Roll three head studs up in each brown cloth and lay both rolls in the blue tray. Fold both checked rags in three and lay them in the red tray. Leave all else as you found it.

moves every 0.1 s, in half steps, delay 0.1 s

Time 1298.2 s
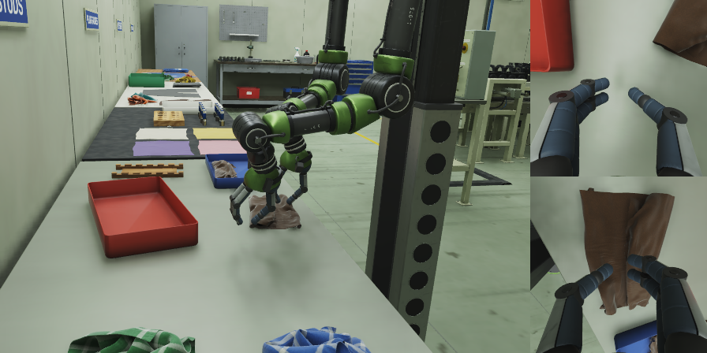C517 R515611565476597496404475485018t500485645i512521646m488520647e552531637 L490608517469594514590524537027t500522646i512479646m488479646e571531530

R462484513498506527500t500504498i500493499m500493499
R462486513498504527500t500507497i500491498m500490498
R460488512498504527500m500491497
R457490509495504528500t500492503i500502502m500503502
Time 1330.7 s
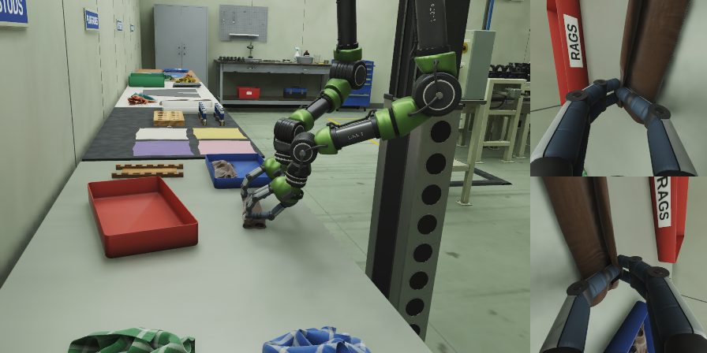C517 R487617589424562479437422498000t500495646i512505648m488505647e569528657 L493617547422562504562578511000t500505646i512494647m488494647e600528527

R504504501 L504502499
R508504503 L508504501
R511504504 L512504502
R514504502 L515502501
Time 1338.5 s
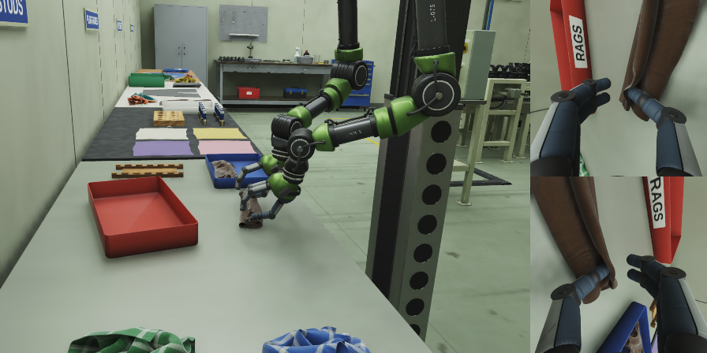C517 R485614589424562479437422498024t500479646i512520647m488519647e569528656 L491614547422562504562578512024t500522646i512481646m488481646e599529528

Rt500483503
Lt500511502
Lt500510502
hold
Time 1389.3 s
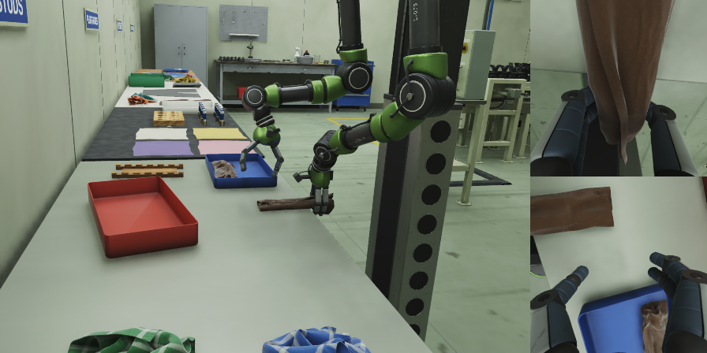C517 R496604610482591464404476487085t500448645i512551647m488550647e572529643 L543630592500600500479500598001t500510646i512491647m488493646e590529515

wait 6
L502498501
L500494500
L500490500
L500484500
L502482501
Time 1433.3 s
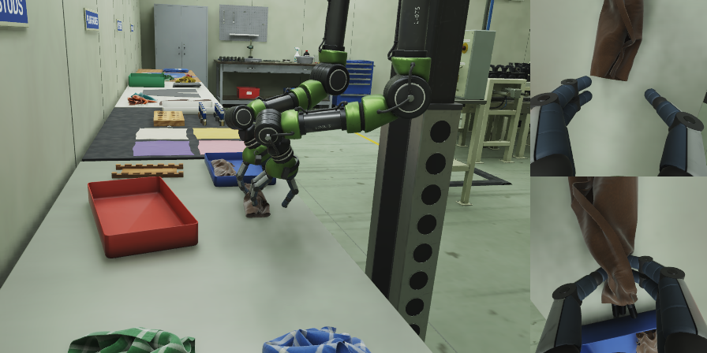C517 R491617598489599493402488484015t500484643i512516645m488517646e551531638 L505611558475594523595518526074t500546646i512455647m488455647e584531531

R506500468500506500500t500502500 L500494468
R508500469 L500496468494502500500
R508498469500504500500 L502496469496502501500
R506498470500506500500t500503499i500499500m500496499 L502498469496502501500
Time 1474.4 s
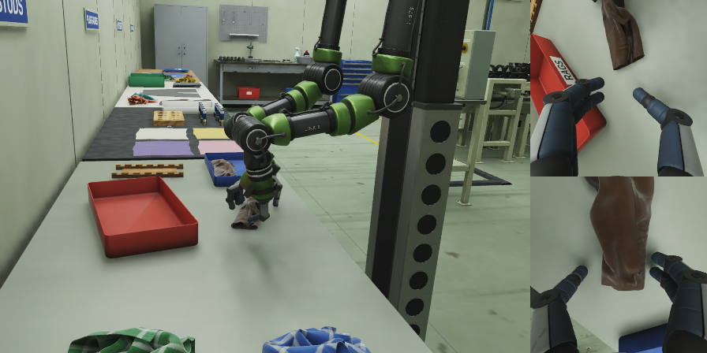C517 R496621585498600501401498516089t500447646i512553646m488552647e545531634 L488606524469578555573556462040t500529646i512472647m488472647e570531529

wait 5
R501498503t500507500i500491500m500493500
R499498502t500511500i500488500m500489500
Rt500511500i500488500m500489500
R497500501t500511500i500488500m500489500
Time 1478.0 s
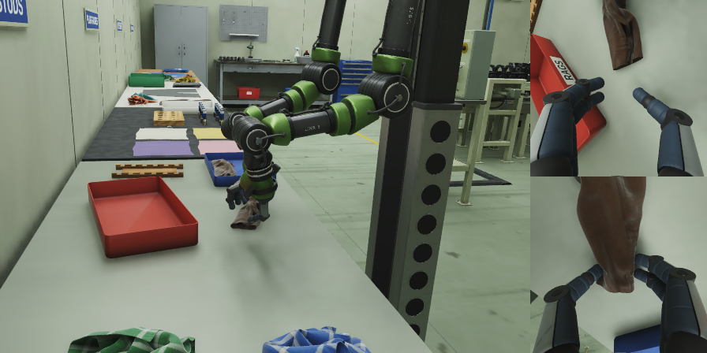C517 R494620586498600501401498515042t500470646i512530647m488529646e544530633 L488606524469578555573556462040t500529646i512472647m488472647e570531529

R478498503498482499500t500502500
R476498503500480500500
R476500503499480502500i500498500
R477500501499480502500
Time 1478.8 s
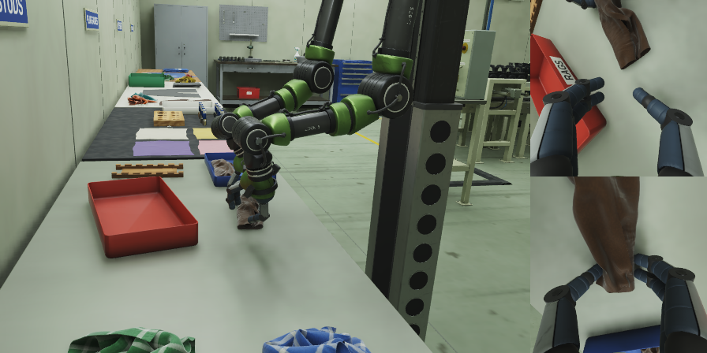C517 R487620587498600499400498494042t500470646i512529647m488529647e537529629 L488606524469578555573556462040t500529646i512472647m488472647e570531529

R475500498502480501500
R476500496502480501500
R480498498500482500500
R486500498500486500500
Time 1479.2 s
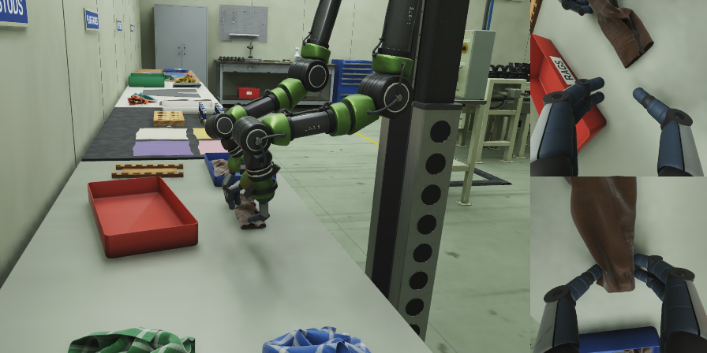C517 R482620586499600500402498482042t500470646i512529647m488529647e532528626 L488606524469578555573556462040t500529646i512472647m488472647e571531529

R490498499m500499500
hold
hold
hold
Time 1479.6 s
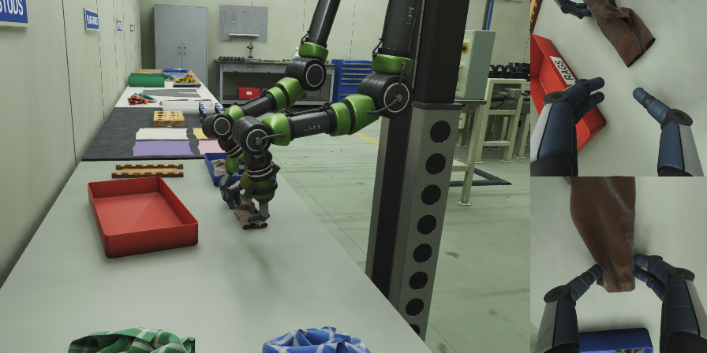C517 R481620586499600499402499479042t500470646i512529647m488529647e530527625 L488606524469578555573556462040t500529646i512472647m488472647e571531529

hold
Rt500502500i500500499m500499500
Rt500498500i500503500m500503500
Rt500491500i500510500m500509500
Rt500487499i500513500m500513500
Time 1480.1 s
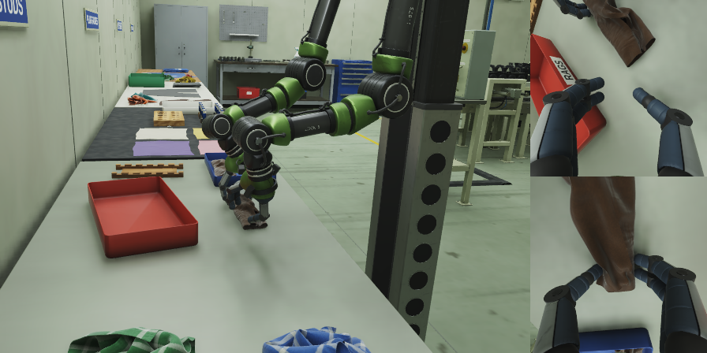C517 R481620586499600499402498479044t500468646i512530647m488530647e530527625 L488606524469578555573556462040t500529646i512472647m488472647e571531529

Ri500511500m500511500
hold
hold
Rt500499500
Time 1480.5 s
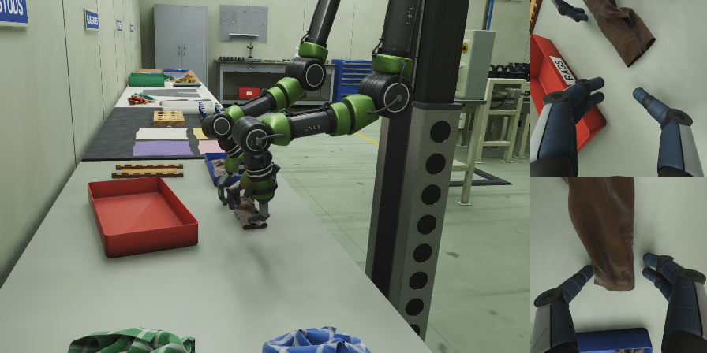C517 R481620586498600499402498479069t500456645i512542647m488543647e530527625 L488606524469578555573556462040t500529646i512472647m488472647e571531529

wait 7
R502494501499500502500
R501490503496502505500
R503482503496502507500
R503476503492504510500
R504470501492510510500
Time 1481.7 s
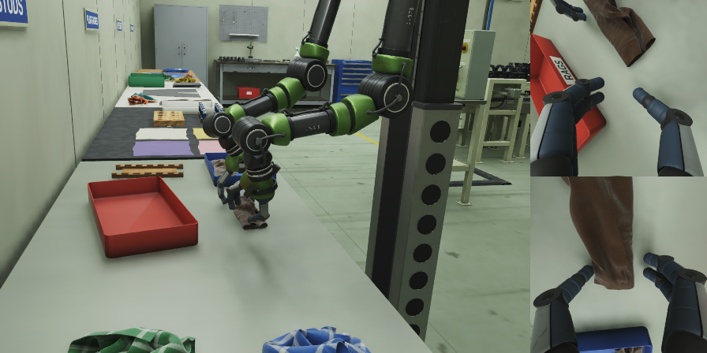C517 R481619586497600498402496479069t500456645i512542647m488543647e532528626 L488606524469578555573556462040t500529646i512472647m488472647e571531529

R503468503491516510500
R501468504489524509500
R500468506487530508500
R497468508487534508500
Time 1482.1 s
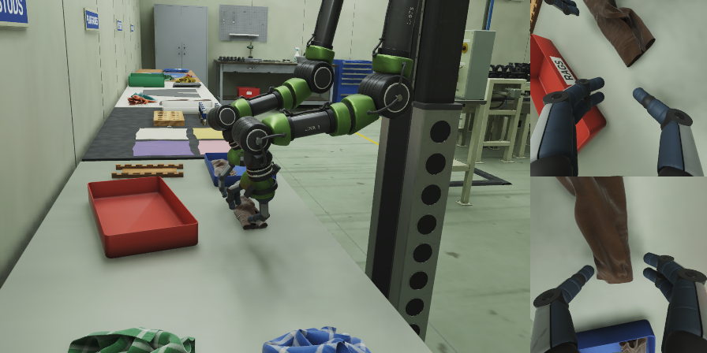C517 R481614586491599493401490489069t500456645i512542647m488543647e539530631 L488606524469578555573556462040t500529646i512472647m488472647e571531529

R495470509487536506500
R497474509488532504500
R496478507491526503500
hold
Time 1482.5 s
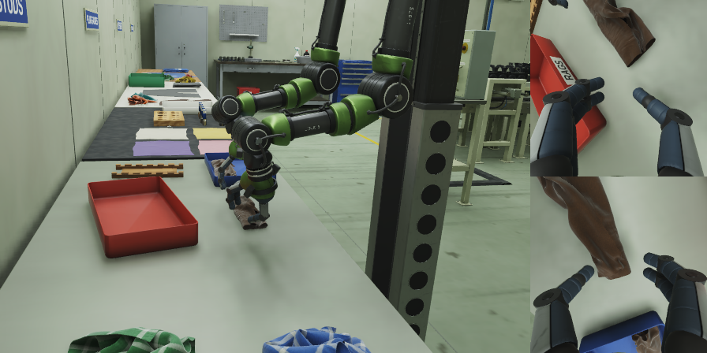C517 R480610587486598490401487506069t500456645i512542647m488543647e543531634 L488606524469578555573556462040t500529646i512472647m488472647e571531529

hold
hold
hold
R501498503500504500500t500505500i500496500m500496500 L503498503499494497500
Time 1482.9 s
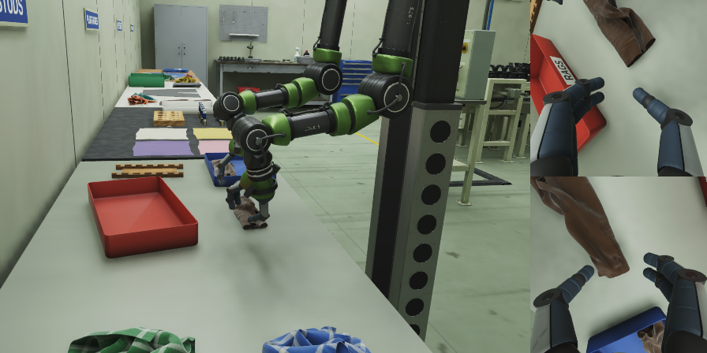C517 R479608587485598488402486512069t500456645i512542647m488543647e545531635 L488606524469578555573556462040t500529646i512472647m488472647e570531529

R499498504500508500500t500512500i500488500m500488500 L504498506497486495500
R497498503500516500500t500512500 L508498509494474492500
R494496504501520498500t500503500i500498500m500497500 L511498510492466491500
R495496503501524496500t500507499i500495499m500495499 L513498513491460489500
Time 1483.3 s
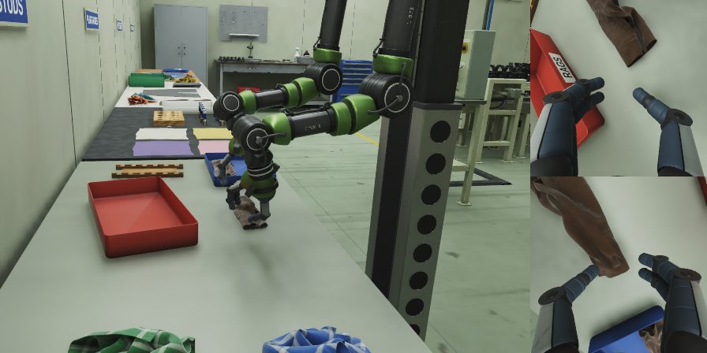C517 R479608588484598489402486517049t500467645i512533647m488533647e545531635 L488606524467580551578553467040t500529646i512472647m488472647e572531530

R495496503501526496500t500503500i500496500m500496500 L513498513491456489500
R495496503501526496500t500506499i500494499m500494499 L510498514492456487500
R495498503501526496500t500514497i500488498m500488498 L510498514492456487500
R495498503501526496500t500503500i500497500m500497500 L508498515492456487500
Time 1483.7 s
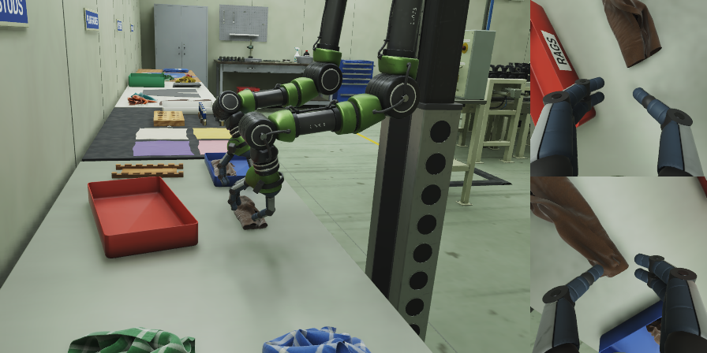C517 R478608588485599492405488529042t500470645i512529646m488529646e545531635 L490606526463584540586548481040t500529646i512472647m488472647e576531531

R493498502501526496500t500497502i500502501m500502501 L508498515492456487500
R495498503501528496500t500493502 L506498515492456487500
R494498500501528496500 L504498514492456487500
R496498501501526496500i500501500 L501498515494456487500
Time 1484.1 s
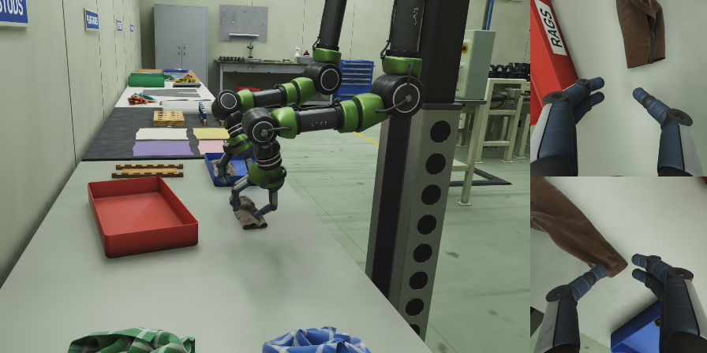C517 R477608588486599495411490544038t500472646i512528647m488527647e545531635 L490606528461588525592540503040t500529646i512472647m488472647e579531532

R496498501501526496500 L501498515496456486500
R494498498501526496500 L499498515499456485500
R494500498501526496500 L499500515501456485500
R494500498499526496500 L498500514501456485500
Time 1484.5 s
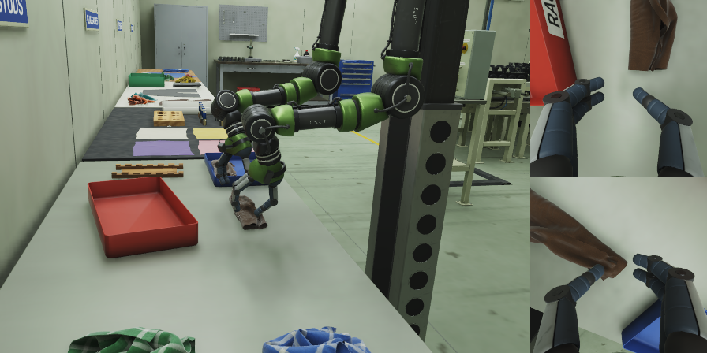C517 R476608588488599497418491556040t500471646i512528647m488528647e544531635 L490606530463592514591533524040t500529646i512472647m488472647e578531532

R495500496499526496500 L497500516501456485500
R495500496499526496500 L497500516501454484500
R495500496499526496500 L497500516501454484500
R496500494499526496500 L497502516501456484500
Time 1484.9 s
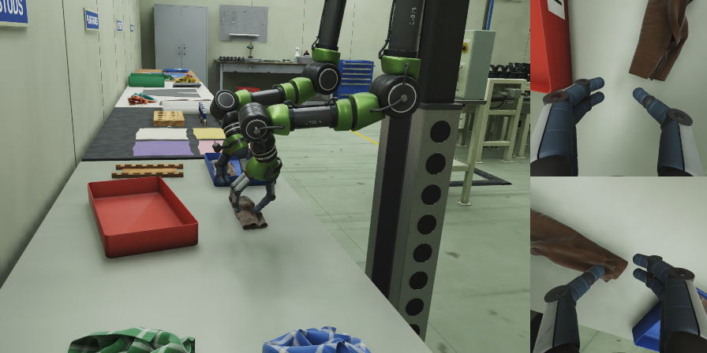C517 R475608588490600499426493567040t500471646i512528647m488528647e543531635 L490606532468595506585526546040t500529646i512472647m488472647e576531532

R496500494499526496500 L497502516501456485500
R496502494499526496500 L495502515501456485500
R496502494499528497500 L494502517501456485500
R496502494499528496500 L494502517501456485500
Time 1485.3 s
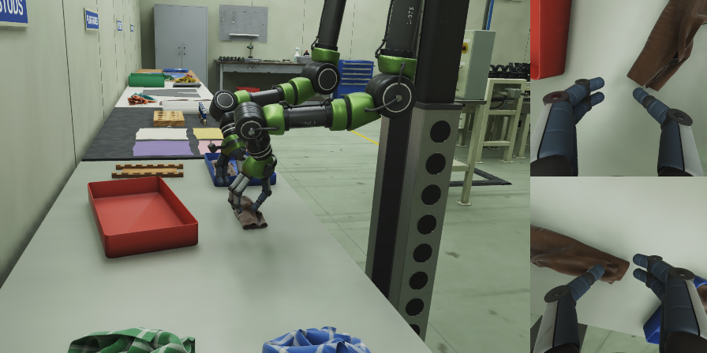C517 R474608587493600500435495576040t500471646i512528647m488528647e543531635 L489607534475597500575520563040t500529646i512472647m488472647e574531531

R496502494501526496500 L496500518502456486500
R496502492499526496500 L494500517504454489500
R497502491499526497500 L494502519505454491500
R497504491499526497500 L492504523507454492500
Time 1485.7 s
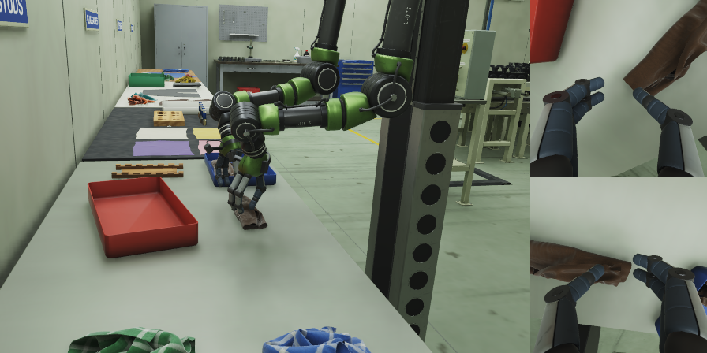C517 R473609586495600501446496584040t500471646i512528647m488528647e543530635 L488607536483598495559514579040t500529646i512472647m488472647e571531531

R497506491499526497500 L492504525507454492500
R496506488499526497500 L490504524506454494500
R496506488499526497500 L490506524506454494500
R496506488497526497500 L489506526506454494500
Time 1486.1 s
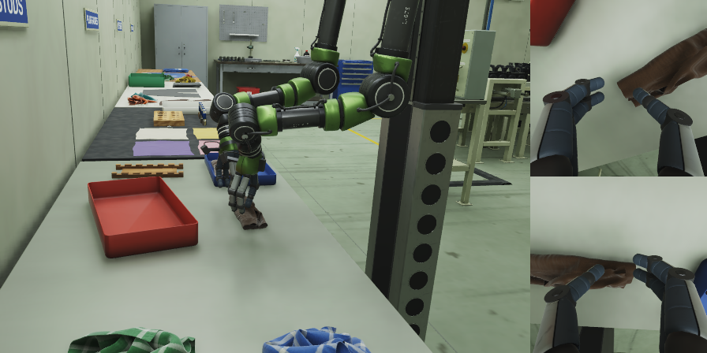C517 R472610584497600501459498591040t500471646i512528647m488528647e543530635 L487608540489599495538509592040t500529646i512472647m488472647e570531531

R497508491497526497500 L487506525506454494500
R498508493497526497500 L488506523506454494500
R499510496499522497500 L491508522506454494500
R503510499499516497500 L492510518506454494500
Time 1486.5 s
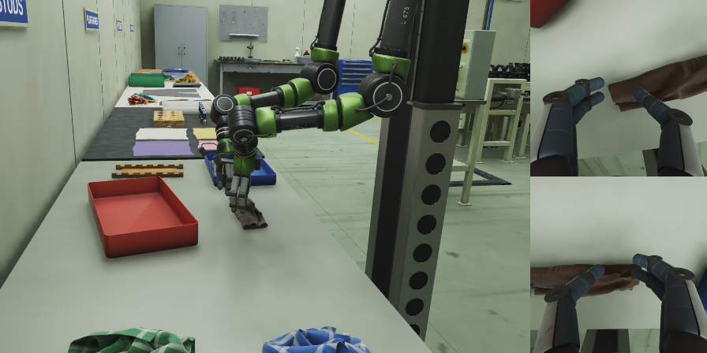C517 R471611583499600500472500596040t500471646i512528647m488528647e542530634 L485609543494600496515505599040t500529646i512472647m488472647e569531532

R503510499 L495510515506454494500
R502510501500504500500 L494510511506456494500
R502512501 L497510508506462496500
R502512501 L499514504505472497500
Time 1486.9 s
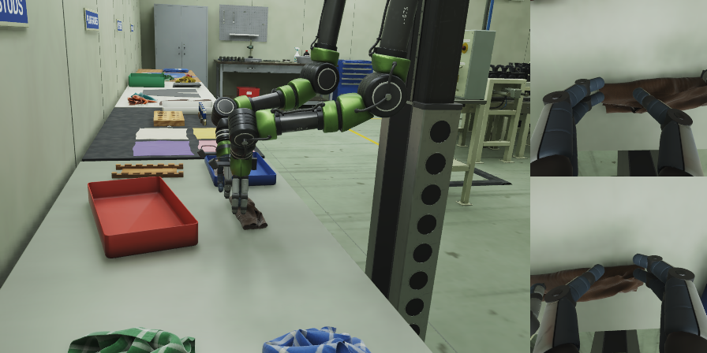C517 R471613582500600500479500598040t500471646i512528647m488528647e542530634 L483611546498600498490502600040t500529646i512472647m488472647e569531532

R502514501 L501518503503484499500
R500514500 L502522501
R500514500 L502522501
R502512501 L502522501
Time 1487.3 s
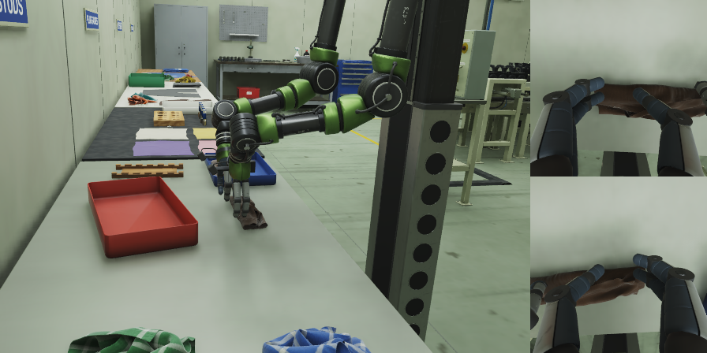C517 R471615582500600500479500598040t500471646i512528647m488528647e541530634 L483614547500600500478500598040t500529646i512472647m488472647e569531532

R502510501 L502518501
hold
hold
hold
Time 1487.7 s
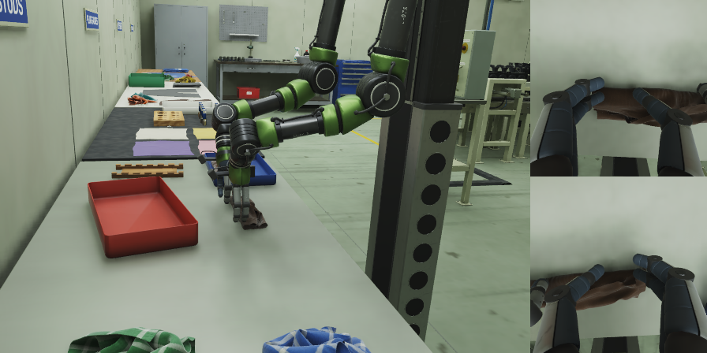C517 R471617582500600500479500598040t500471646i512528647m488528647e541530634 L483617547500600500478500598040t500529646i512472647m488472647e568531532

hold
R505500497 L506500502
R510500495 L510500501
R518500491 L518502504
R522500490 L523500506
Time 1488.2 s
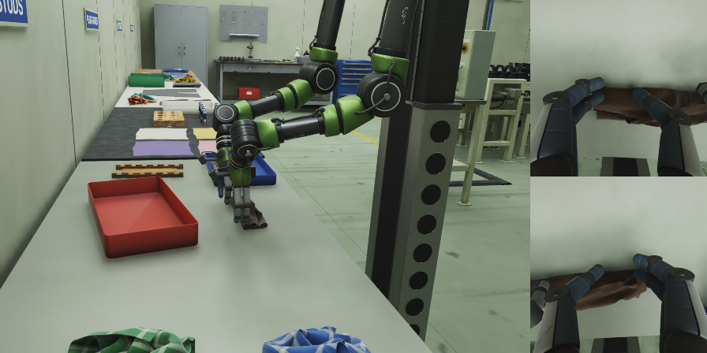C517 R472617582500600500479500598040t500471646i512528647m488528647e541530634 L484617547500600500478500598040t500529646i512472647m488472647e569531532

R527498494 L527500507
R528498499 L527500507
R528498503 L530500506
R528500505 L530498506
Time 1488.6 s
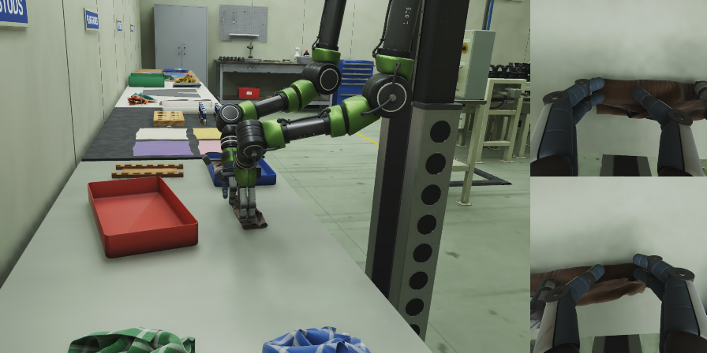C517 R476617581500600500479500598040t500471646i512528647m488528647e544531635 L488617548500600500478500598040t500529646i512472647m488472647e572531532

R530500506 L530500506
R532500506 L532500506
R532500506 L529500508
R531500508 L531500508
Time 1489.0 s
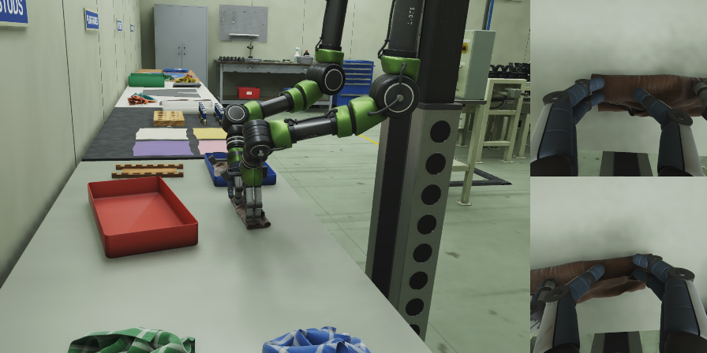C517 R480617582500600500479500598040t500471646i512528647m488528647e548531637 L492617548500600500478500598040t500529646i512472647m488472647e576531532

R531500508 L529500508
R531500508 L530500506t500500499
R531500508 L530500506
R529500508 L530500506
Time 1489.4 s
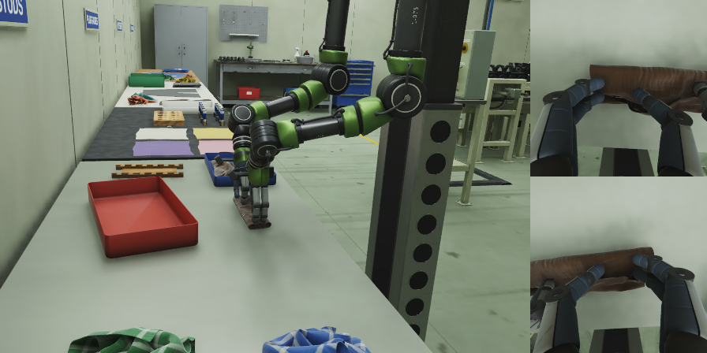C517 R485617583500600500479500598040t500471646i512528647m488528647e553531639 L497617550500600500478500598040t500529645i512472647m488472647e582531532

R529498508 L527498507
R531500508 L527498507t500500501
R531500508 L527500507
R529502508 L528502505
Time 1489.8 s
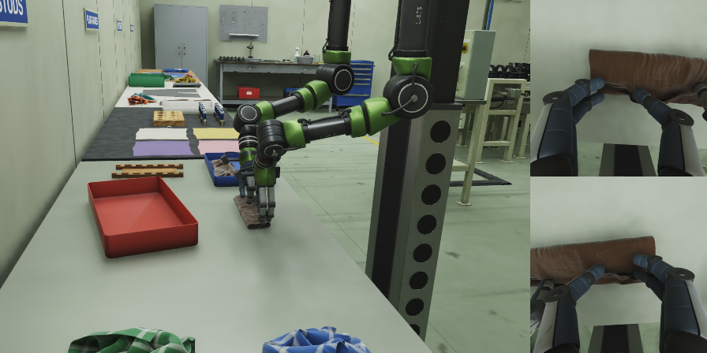C517 R489617584500600500479500598040t500471646i512528647m488528647e555531641 L500617550500600500478500598040t500529645i512472647m488472647e585531532

R530504506 L530506506
R528508505 L527506507
R525508506 L523508506
R522510505 L520506504
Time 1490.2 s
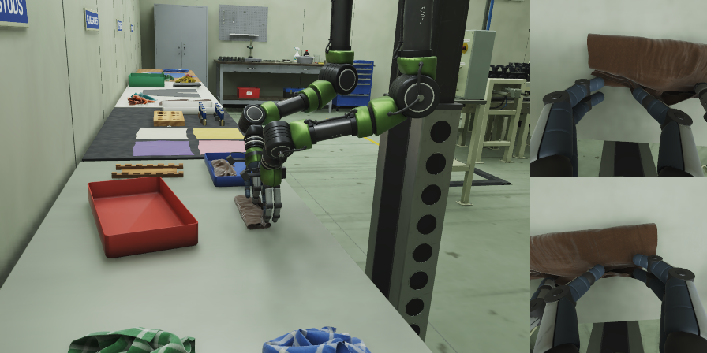C517 R493617585499600500479500598039t500471645i512528646m488528647e559531643 L505618551500600500478500598040t500529646i512472647m488472647e588531532

hold
hold
L502500501
hold
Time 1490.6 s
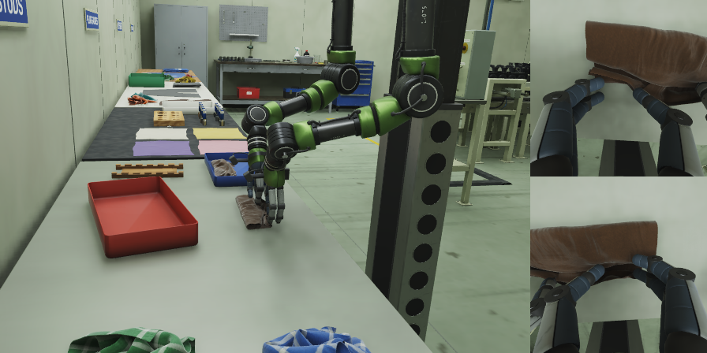C517 R494618585499600500479500598039t500471645i512527645m488528647e560531644 L506619552500600500478500598040t500529646i512472647m488472647e590530531

Ri500502502
hold
hold
R506504502i500502502 L504500501500502500500
R506500502499500496500 L506502502
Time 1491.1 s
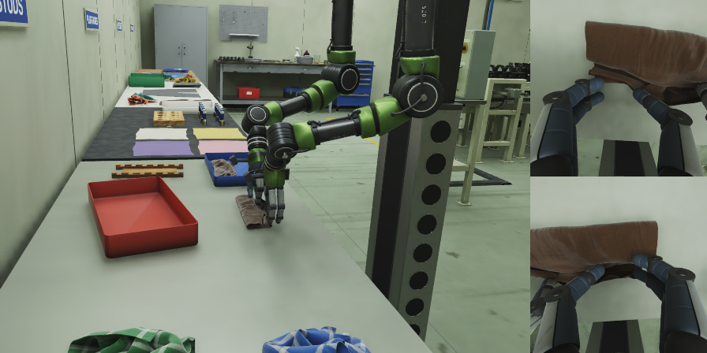C517 R494618585499600500479499598039t500471645i512527646m488528647e560531644 L506619552500600500478500598040t500529646i512472647m488472647e590530531

R505496504i500503502 L509502503
R505494504i500503502 L511504504
R508494503499500497500 L514502502
R511496504 L516502503
